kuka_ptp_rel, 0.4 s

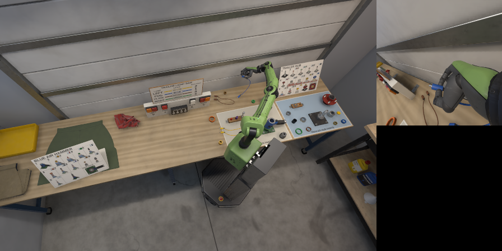R joints -31 106 38 82 159, 435 -594 234, 13 79 -60, 96 -26 -14, 2, tips 18 34 106, 19 57 108, 7 45 63, -10 43 56. Torso joints 549. Base. Camera -13 606 1600, 31 -34 -89, -74 -68 0

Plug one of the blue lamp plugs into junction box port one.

PTP_REL {A1 11.09, A2 0.56, A3 -1.46, A4 4.42, A5 -1.37}
GRIP(0.0)
